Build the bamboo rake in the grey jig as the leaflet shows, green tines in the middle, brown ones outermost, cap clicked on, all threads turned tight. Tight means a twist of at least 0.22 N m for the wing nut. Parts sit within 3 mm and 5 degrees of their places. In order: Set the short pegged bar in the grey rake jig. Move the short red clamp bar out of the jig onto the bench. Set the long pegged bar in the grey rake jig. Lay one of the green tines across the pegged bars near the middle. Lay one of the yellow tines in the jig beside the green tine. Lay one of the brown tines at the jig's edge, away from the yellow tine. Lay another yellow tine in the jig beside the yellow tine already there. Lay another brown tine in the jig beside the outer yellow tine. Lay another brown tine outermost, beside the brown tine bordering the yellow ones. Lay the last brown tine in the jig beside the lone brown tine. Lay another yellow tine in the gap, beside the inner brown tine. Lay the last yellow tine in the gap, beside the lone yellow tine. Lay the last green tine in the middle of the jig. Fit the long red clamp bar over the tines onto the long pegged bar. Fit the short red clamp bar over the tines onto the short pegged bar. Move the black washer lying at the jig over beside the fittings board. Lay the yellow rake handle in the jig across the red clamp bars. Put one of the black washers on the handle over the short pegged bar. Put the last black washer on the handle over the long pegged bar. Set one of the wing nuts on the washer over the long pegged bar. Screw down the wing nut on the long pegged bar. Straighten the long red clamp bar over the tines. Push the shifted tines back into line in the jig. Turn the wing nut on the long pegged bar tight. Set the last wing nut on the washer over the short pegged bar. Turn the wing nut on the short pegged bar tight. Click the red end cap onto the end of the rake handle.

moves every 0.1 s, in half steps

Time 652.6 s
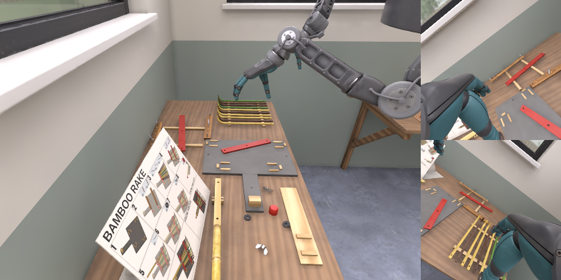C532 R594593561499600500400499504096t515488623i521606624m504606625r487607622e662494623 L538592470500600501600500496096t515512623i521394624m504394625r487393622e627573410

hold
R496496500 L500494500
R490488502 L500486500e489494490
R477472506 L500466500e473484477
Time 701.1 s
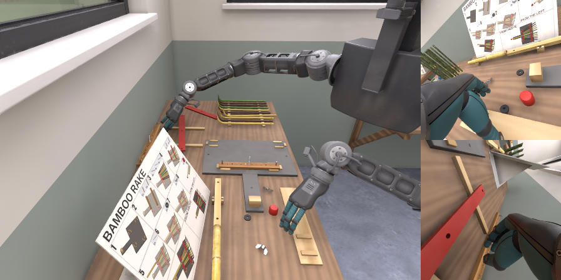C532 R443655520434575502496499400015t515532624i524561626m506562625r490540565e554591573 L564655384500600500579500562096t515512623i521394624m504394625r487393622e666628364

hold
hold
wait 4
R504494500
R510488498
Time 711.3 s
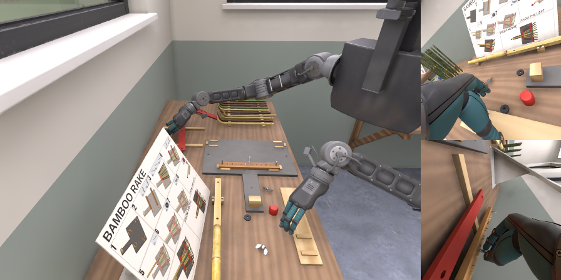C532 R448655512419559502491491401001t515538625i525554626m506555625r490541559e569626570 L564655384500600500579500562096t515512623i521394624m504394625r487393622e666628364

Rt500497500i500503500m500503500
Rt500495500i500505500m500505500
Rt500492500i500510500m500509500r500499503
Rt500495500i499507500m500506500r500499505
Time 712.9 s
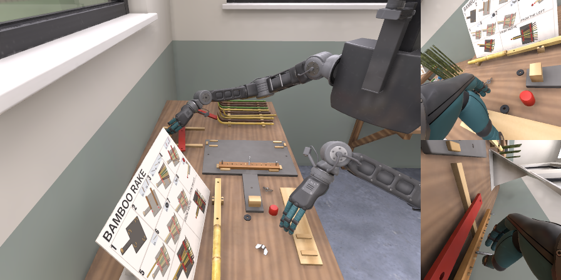C532 R451652512419559502491492401018t515530625i523564625m506563625r490540566e571625573 L564655384500600500579500562096t515512623i521394624m504394625r487393622e666628364

R516490499
hold
R503496499
hold
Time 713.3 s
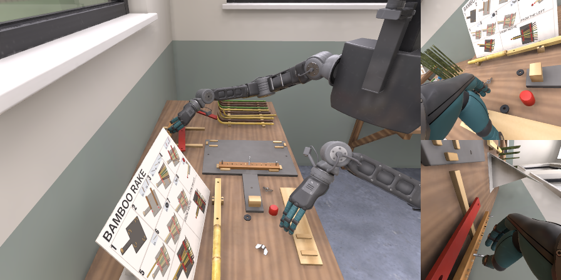C532 R453651512419559502491492401018t515530625i523564625m506563625r490540566e573625575 L564655384500600500579500562096t515512623i521394624m504394625r487393622e666628364

hold
hold
R500494500e499488502 L500492500e500494500
R500480500e499476502 L500478500e500480500
R499462502e499462502 L500464500e500466500
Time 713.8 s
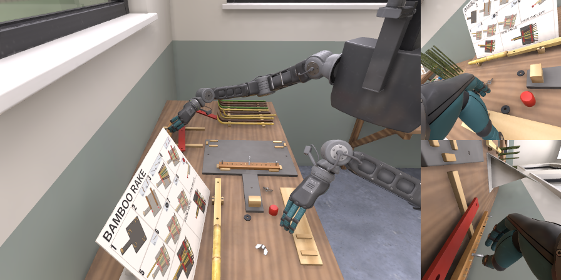C532 R454649512419559502491492401018t515530625i523564625m506563625r490540566e572623575 L564653384500600500579500562096t515512623i521394624m504394625r487393622e666626364

R498452499e499456502 L500452500e498458499
R500448500e499454502 L500448500e498456499
R500454500e500456500 L500452500e498456499
R500454500e502456501 L500454500e500456500
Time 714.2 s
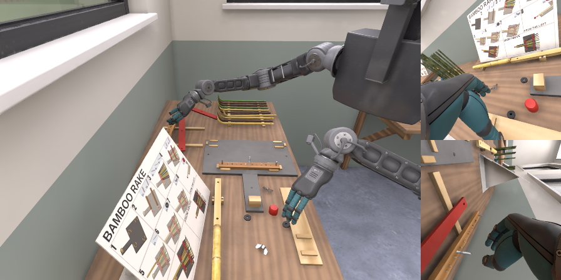C532 R453639512419559502491492401018t515530625i523564625m506563625r490540566e572614576 L564643384499600500579500562096t515512623i521394624m504394625r487393622e666617364

R500458500e500456500 L500456500e500456500
R500458500e502456501 L498458499e500456500
R500458500e502458501 L500460500e500458500
R500458500e500458500 L500458500e500458500
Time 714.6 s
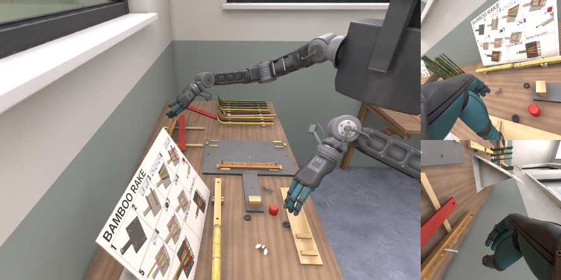C532 R453630512419559502491492401018t515530625i523564625m506563625r490540566e572605576 L564634384500600500579500562096t515512623i521394624m504394625r487393622e666608364

R500458500e500458500 L500458500e500458500
R500460500e502458501 L500460500e500458500
R500468500e503462499 L500468500e502462501
R500482500e504472497 L500480500e504472502
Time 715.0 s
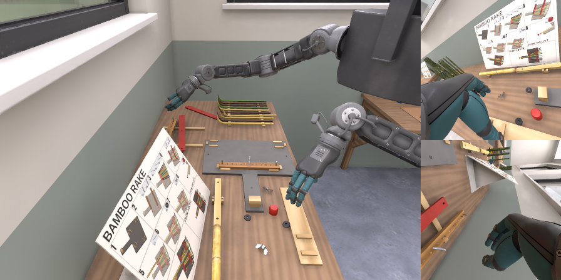C532 R453622512419559502491492401018t515530625i523564625m506563625r490540566e572596576 L564626384499600500579500562096t515512623i521394624m504394625r487393622e666600364

L500494500
hold
R500498500
R500496500499500502500
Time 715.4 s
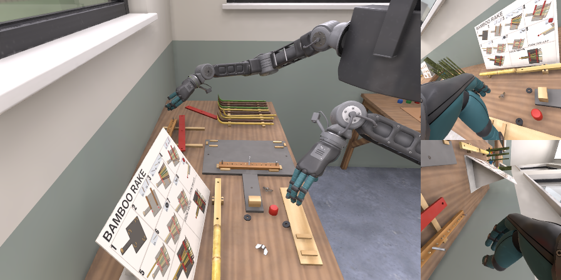C532 R453621512419559502491492401018t515530625i523564625m506563625r490540566e572595575 L564625384500600500579500562096t515512623i521394624m504394625r487393622e666598364

hold
R503500499498502499500t500489499i500511500m500511500
R506498501497506496500t500487499i500513500m500513500
R513498500493514492500i500510500
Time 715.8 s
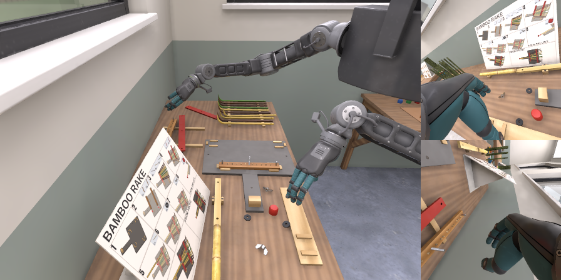C532 R454621512420560503490491401035t515522624i524572625m506572625r490540566e573595575 L564625384500600500579500562096t515512623i521394624m504394625r487393622e666598364

R525500499488522487500t500495500
R534498499482532482500
R545498500478544477500
R548496502473552473500
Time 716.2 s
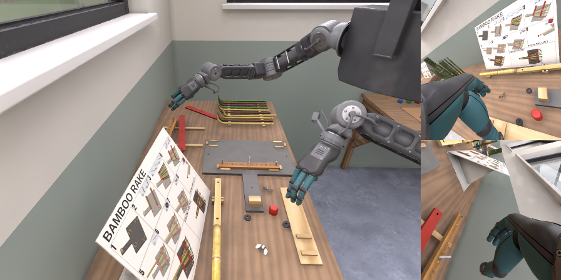C532 R461621513429569512467482407044t515517624i524576625m506576625r490540566e579602573 L564625384500600500579500562096t515512623i521394624m504394625r487393622e666598364

R546494503470558471500
R532494503471560469500
R513494502471560469500
R489496499471560469500
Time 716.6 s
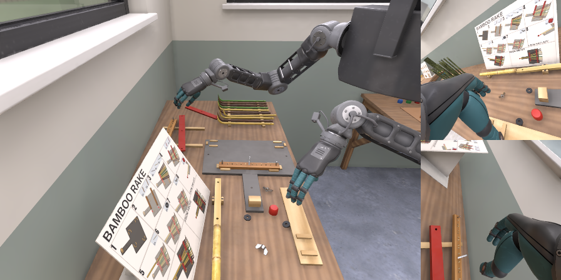C532 R469621514452586520429476434044t515517624i524576625m506576625r490540566e583615561 L564625384500600500579500562096t515512623i521394624m504394625r487393622e666598364

R465498498469560468500
R444498496469560468500
R425500498471560469500
R420522498472556470500
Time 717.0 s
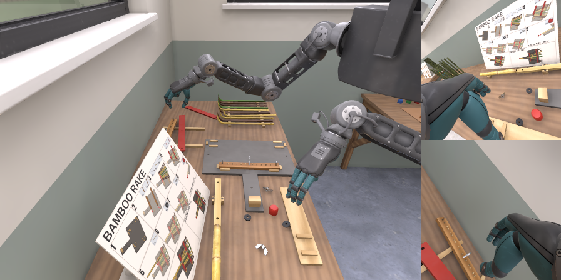C532 R460622513481597513404484475044t515517624i524576625m506576625r490540566e569614543 L564625384500600500579500562096t515512623i521394624m504394625r487393622e666598364

R424556499475552474500
R440592499480542478500
R461614498487528486500
R479618501492514494500
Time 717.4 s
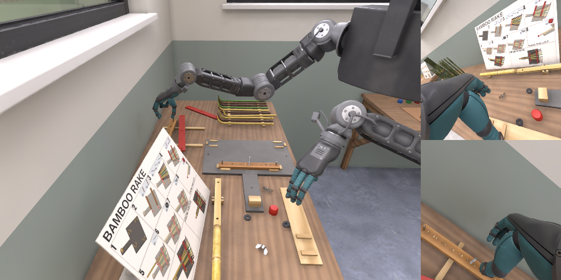C532 R448637512499600501400499507044t515517624i524576625m506576625r490540566e559608530 L563625384499600500579500562096t515512623i521394624m504394625r487393622e666598364

R492606503
R498582504499502502500
R500554500
R500528500
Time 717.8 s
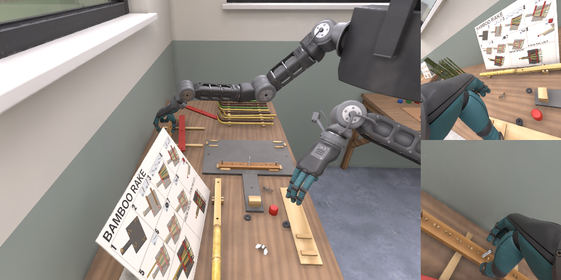C532 R447655512500600500400500509044t515517624i524576625m506576625r490540566e560609528 L564625384500600500579500562096t515512623i521394624m504394625r487393622e666598364

R499512502
hold
hold
hold
R500510500
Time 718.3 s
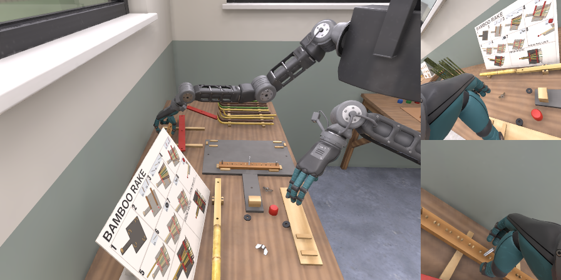C532 R447656512499600500400500509044t515517624i524576625m506576625r490540566e560610528 L564625384500600500579500562096t515512623i521394624m504394625r487393622e666598364

R500522500
R501528498501498498500
R501526498t500506500i500495500m500495500
R501516498
